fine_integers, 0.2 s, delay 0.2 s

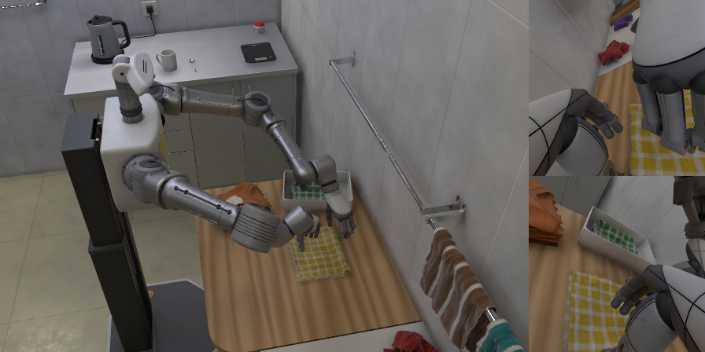R 560 -205 92, 0 0 -100, 55 84 0, 55, tips 13 15 134, 25 87 135, 7 86 135, -11 87 132. L 679 -176 91, 0 0 -100, -39 92 0, 55, tips 13 -15 134, 25 -86 136, 7 -86 135, -12 -86 132. Base. Camera 237 -1408 1400, 12 76 -63, 98 -18 -3
56035,-20541,9243,9004,30058,-6,5502,1273,1512,13432,2512,8662,13486,662,8607,13538,-1107,8678,13152,67933,-17647,9142,6309,-30741,-10,5504,1278,-1516,13388,2480,-8640,13560,679,-8640,13526,-1174,-8615,13171,0,0,0

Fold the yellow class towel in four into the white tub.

54872,-18567,7182,5843,30832,8,5548,1290,1458,13416,2524,8638,13515,655,8532,13534,-1104,8689,13151,68224,-18968,7170,2648,-31307,-22,5514,1290,-1458,13371,2499,-8672,13551,676,-8649,13524,-1171,-8632,13173,1,5,4
